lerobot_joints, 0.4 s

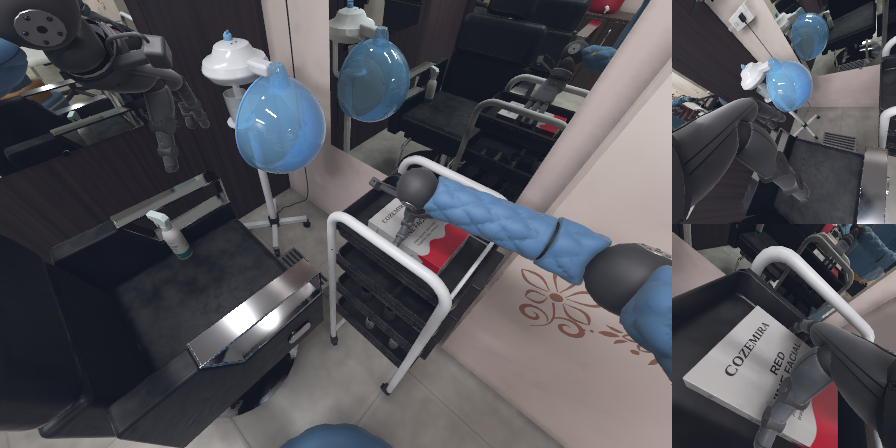R joints 66 27 -72 86 28 -94 98, 608 -203 287, -4 4 -100, 71 -71 -6, 96, tips 17 -35 107, 31 127 109, 6 128 110, -20 127 106. L joints 88 48 -56 114 61 -98 55, 553 227 574, 0 0 -100, -100 0 0, 96, tips 17 13 122, 29 -106 123, 6 -107 125, -18 -107 121. Torso joints 288. Camera 163 -1 817, 66 -1 -75, -2 -100 0
{"right_j1.pos": 65.9, "right_j2.pos": 27.4, "right_j3.pos": -72.3, "right_j4.pos": 85.7, "right_j5.pos": 28.2, "right_j6.pos": -94.2, "right_j7.pos": 98.0, "right_grip.pos": 100, "right_thumb_x.pos": 17.0, "right_thumb_y.pos": -35.4, "right_thumb_z.pos": 107.4, "right_index_x.pos": 31.4, "right_index_y.pos": 126.8, "right_index_z.pos": 109.2, "right_middle_x.pos": 5.6, "right_middle_y.pos": 127.9, "right_middle_z.pos": 109.8, "right_ring_x.pos": -20.2, "right_ring_y.pos": 127.5, "right_ring_z.pos": 106.5, "left_j1.pos": 87.8, "left_j2.pos": 47.7, "left_j3.pos": -56.0, "left_j4.pos": 114.5, "left_j5.pos": 60.8, "left_j6.pos": -97.9, "left_j7.pos": 55.3, "left_grip.pos": 100, "left_thumb_x.pos": 16.9, "left_thumb_y.pos": 12.7, "left_thumb_z.pos": 122.0, "left_index_x.pos": 29.1, "left_index_y.pos": -106.0, "left_index_z.pos": 123.5, "left_middle_x.pos": 5.6, "left_middle_y.pos": -106.9, "left_middle_z.pos": 124.6, "left_ring_x.pos": -18.0, "left_ring_y.pos": -107.0, "left_ring_z.pos": 121.0, "t1.pos": 287.8}

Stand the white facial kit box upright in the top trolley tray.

{"right_j1.pos": 65.7, "right_j2.pos": 27.3, "right_j3.pos": -72.4, "right_j4.pos": 85.4, "right_j5.pos": 28.0, "right_j6.pos": -94.0, "right_j7.pos": 98.0, "right_grip.pos": 100, "right_thumb_x.pos": 16.9, "right_thumb_y.pos": -36.4, "right_thumb_z.pos": 107.3, "right_index_x.pos": 30.4, "right_index_y.pos": 120.8, "right_index_z.pos": 114.2, "right_middle_x.pos": 5.6, "right_middle_y.pos": 122.9, "right_middle_z.pos": 114.8, "right_ring_x.pos": -19.2, "right_ring_y.pos": 122.5, "right_ring_z.pos": 110.5, "left_j1.pos": 87.8, "left_j2.pos": 47.7, "left_j3.pos": -56.0, "left_j4.pos": 114.4, "left_j5.pos": 60.8, "left_j6.pos": -97.9, "left_j7.pos": 55.3, "left_grip.pos": 100, "left_thumb_x.pos": 16.9, "left_thumb_y.pos": 12.7, "left_thumb_z.pos": 122.0, "left_index_x.pos": 29.1, "left_index_y.pos": -106.0, "left_index_z.pos": 123.5, "left_middle_x.pos": 5.6, "left_middle_y.pos": -106.9, "left_middle_z.pos": 124.6, "left_ring_x.pos": -18.0, "left_ring_y.pos": -107.0, "left_ring_z.pos": 121.0, "t1.pos": 287.8}
